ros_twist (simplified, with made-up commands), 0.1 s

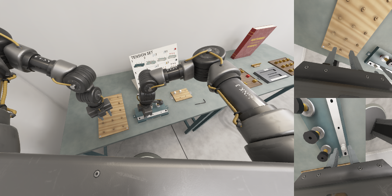R 416 27 67, -3 6 -100, -94 -33 1, 29. L 372 254 118, 0 0 -100, 56 -83 0, 40. Base. Camera 123 3 654, 59 2 -81, 3 -100 0

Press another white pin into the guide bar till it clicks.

right_twist: {linear: {x: 0.119, y: -0.144, z: 0.098}, angular: {x: -0.04, y: -0.01, z: 0.00}}
right_gripper: {position: 0.029}
left_twist: {linear: {x: 0.000, y: 0.000, z: 0.000}, angular: {x: 0.00, y: 0.00, z: 0.00}}
left_gripper: {position: 0.040}
cmd_vel: {linear: {x: 0.000, y: 0.000}, angular: {z: 0.00}}
